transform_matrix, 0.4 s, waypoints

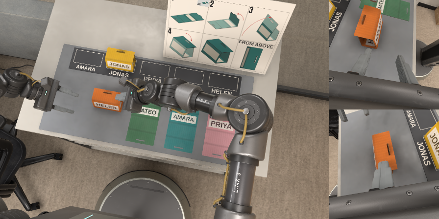R 517 119 871, 2 70 -71, 100 -3 0, 0. L 467 284 873, -2 -74 -68, -100 2 0, 53. Base. Camera 269 -106 1879, 22 5 -97, 17 -99 -1
right matrix: 0.021 1.000 0.021 0.517 0.709 -0.030 0.704 0.119 0.705 0.000 -0.709 0.871; gripper: 0.000
left matrix: -0.013 -1.000 -0.021 0.467 -0.678 0.024 -0.735 0.284 0.735 0.005 -0.678 0.873; gripper: 0.053
base: 0.000 0.000 0.000

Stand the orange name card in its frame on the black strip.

right matrix: 0.021 1.000 0.016 0.520 0.783 -0.027 0.621 0.172 0.621 0.000 -0.784 0.873; gripper: 0.057
left matrix: -0.014 -1.000 -0.019 0.463 -0.641 0.023 -0.767 0.285 0.768 0.001 -0.641 0.874; gripper: 0.090
base: 0.000 0.000 -0.001
